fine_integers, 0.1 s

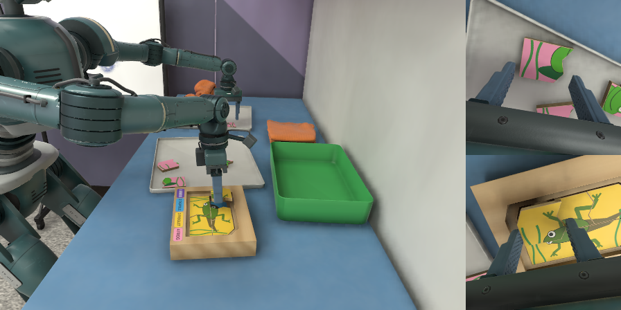R 495 -20 67, 7 -3 -100, 25 -97 5, 57. L 406 629 44, 0 0 -100, -95 -31 0, 71. Base. Camera 636 -732 498, -13 90 -42, 99 16 3
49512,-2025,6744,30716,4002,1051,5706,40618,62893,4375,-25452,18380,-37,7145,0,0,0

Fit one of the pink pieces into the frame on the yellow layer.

49465,-1967,6495,30716,4005,1051,4837,40647,62837,4401,-25448,18362,-26,7145,-2,16,1
